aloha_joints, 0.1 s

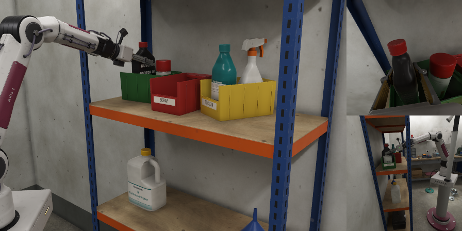R joints -59 24 81 -72 14 76, 478 643 664, 67 67 -32, 71 -70 0, 55. Camera 469 -910 814, 8 96 -25, 100 -9 -1
[-1.032, 0.422, 1.406, -1.263, 0.243, 1.331, 0.38]

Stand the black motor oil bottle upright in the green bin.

[-1.034, 0.428, 1.451, -1.458, 0.236, 1.532, 0.31]
